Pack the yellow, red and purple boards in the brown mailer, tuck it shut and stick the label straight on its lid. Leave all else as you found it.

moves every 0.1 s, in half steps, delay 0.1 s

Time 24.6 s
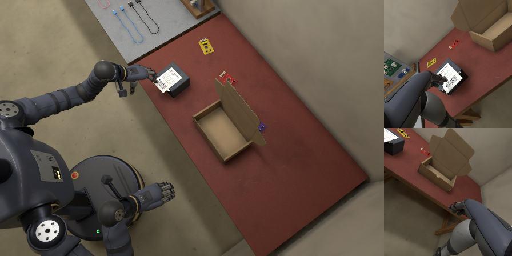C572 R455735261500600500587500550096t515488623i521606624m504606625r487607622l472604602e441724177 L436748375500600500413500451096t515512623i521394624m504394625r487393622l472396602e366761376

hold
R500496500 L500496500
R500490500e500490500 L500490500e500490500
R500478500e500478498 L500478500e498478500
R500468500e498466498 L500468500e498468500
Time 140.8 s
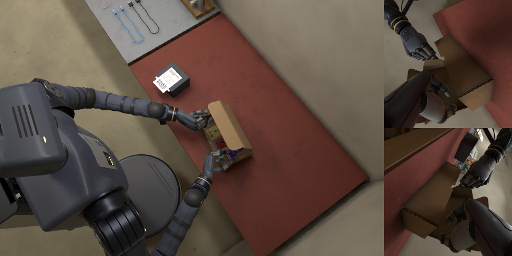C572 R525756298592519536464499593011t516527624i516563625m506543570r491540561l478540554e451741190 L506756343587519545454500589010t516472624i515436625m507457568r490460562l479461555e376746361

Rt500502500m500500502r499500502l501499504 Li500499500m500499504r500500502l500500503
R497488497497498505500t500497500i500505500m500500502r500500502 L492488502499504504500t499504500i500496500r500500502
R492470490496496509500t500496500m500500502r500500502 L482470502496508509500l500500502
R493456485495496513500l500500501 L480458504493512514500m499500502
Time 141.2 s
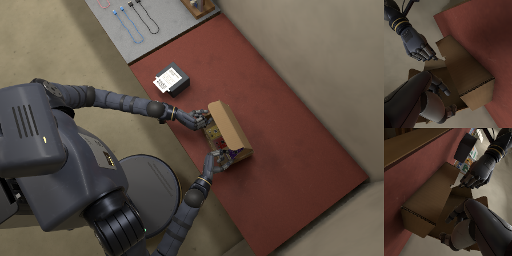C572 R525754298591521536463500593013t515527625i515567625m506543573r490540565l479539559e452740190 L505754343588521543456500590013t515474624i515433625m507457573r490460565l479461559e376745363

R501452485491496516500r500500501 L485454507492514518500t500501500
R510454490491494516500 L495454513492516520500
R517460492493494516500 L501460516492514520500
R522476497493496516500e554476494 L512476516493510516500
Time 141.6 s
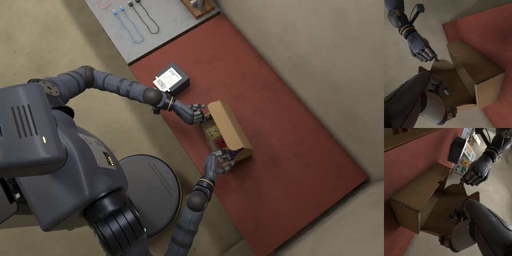C572 R525745295586533538460501591017t515524625i515569625m506543574r490540566l479539560e462734184 L502745344588535532465500594016t515476624i515431625m506457575r490460566l479461560e379734380

R528492506494498511500t500502500e545490509 L521494514494506511500t500499500
R529506510497500507500t501503500i500499500e536496513 L527508512498502509500t500498500i500501500
R524512509499500504500t501511498i501491498m500500499r500500499l500500499 L527512510499500506500t501490498i501509498m500500498r500499499l500500499
R515510505499500504500t500505500i500496500m500500501r500500501l501500500 L517510504t500497500i500503500m500499500r500500501l501500500
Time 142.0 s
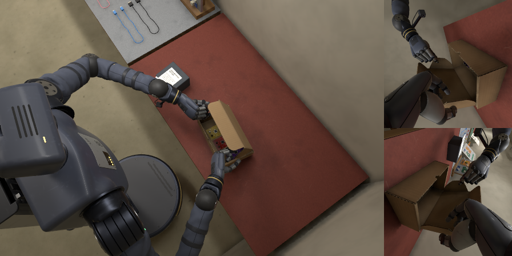C572 R531744296583541538459500591014t515527625i516569625m506543574r490540566l479539560e472731184 L507745347586543529469500595015t515474624i515432625m506457575r490460566l479461560e386725388

R503506503t499504500i499497500m500500501r500500501 Lt500497501i500503501r500500501
R495502503t499501501i499499501m500500501l500500501 L498502498498498500500i499501501m500500501
R492502502t500503500i500496500 L497500497t500497500i500504500
R494502501t500504500i500496500 L499500496500496500500t500494500i500506500
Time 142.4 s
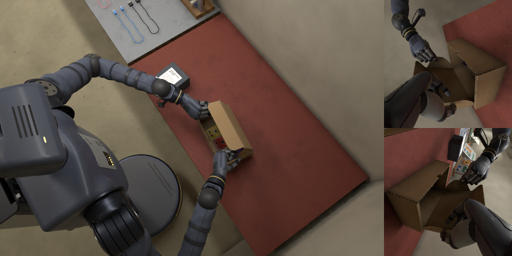C572 R532745297582542538459500591006t515532625i515564625m506543574r490540567l479539560e474731185 L508746347585544529468501595008t515470625i515436626m506456574r490460566l479461560e388725388

R495502503t500505500i500495500r500500499 L503500495500494500500t500494500
R493500506t501500500i500496500 L503502493500494500500t499500500i501505500
R493500508t501499499i501495500 L503500493t500501500i501506500
R496500509i501495500 L501500494500496500500t500502499i501506500
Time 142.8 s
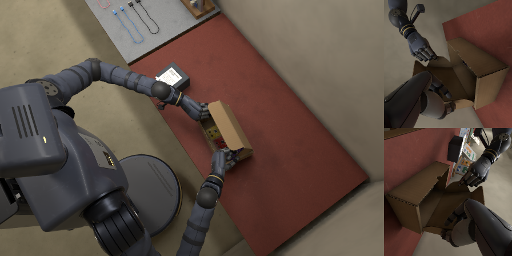C572 R530746298582542538458500591002t515533625i516558625m506543574r490540566l478539560e473732185 L508746346584544532464500593002t515467625i516443626m506457574r490460566l479461560e388728385

R495500507i500495500 L501500494500496500500i500506500
R495502503500500498500t500501500i500495500 L501502494502496498500t501489497i501508497m500500499r500500499l500500499
R492508500503500493500t501507499i501494498m500500499l500500499 L497506495503498493500t502477493i503517491m500500497r500500497l500500498
R491514498504500491500t502518494i503485492m500500497r500501498l501500498 L490514494504500489500t503468487i505523485l500500497
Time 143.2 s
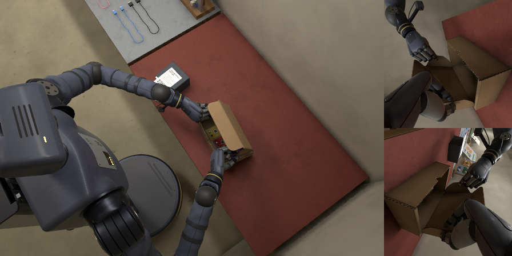C572 R530746299583541538458500591002t515531625i516553626m506543574r490540566l478539560e472733187 L508746345584543534462500593000t515466624i517452624m506457574r490460566l479461559e388731382

R490518494505500487500t503528488i505477486r500500497l501500497 L489518494507500486500t503470487i504523484m500500497r500500497
R490520492507500486500t503529487i505478486m500500497r500500497 L489522494507500484500i504525485m500500497r500500497l501500497
R490522490506500489500t503527488i505478487m500500497r500500497l501500497 L489522496507500484500t503473488m500500497r500500497
R494520491506500489500m500500497r500500497 L489520498505500487500m500500497r500500497l500499498
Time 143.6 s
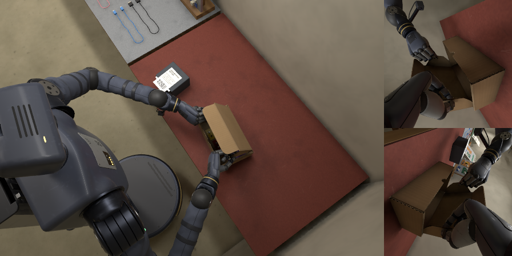C572 R528750298586532539459500591000t515536623i517548623m506543571r490540563l479539557e466734185 L506750344588533536462501593000t515462623i517451624m506457570r490460562l479461556e383735378

R494518493505500487500m500500497r500500497l501501498 L491518498505500487500m500500497r500500497l500500498
R497512497504500491500m500500497r500500497l500500498 L495512497504500491500
R498506498501500496500 Lm500500497r500499498l500499498
Rm500500497r500501497l500500498
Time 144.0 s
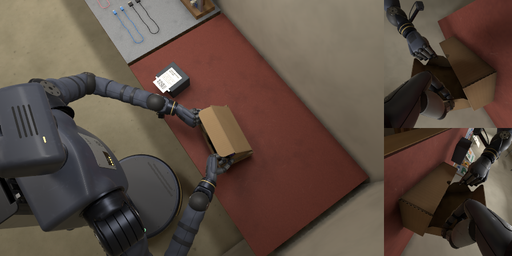C572 R527752297588524540458500591000t515536623i517548623m506543567r491540559l479539554e461735184 L505752344590524537462500593000t515462623i517451624m506457566r490460559l479460553e378738374

R500500500
L500500500t503475489i505525486m500499498r500499499l500499499
Rm500501498r499501499l500501499 Lt501487496i502513495m500500499
L498500502t500501500i500499500m500500501r500501500l500501500
L499500504t500502500i500498500r500501501l500501501
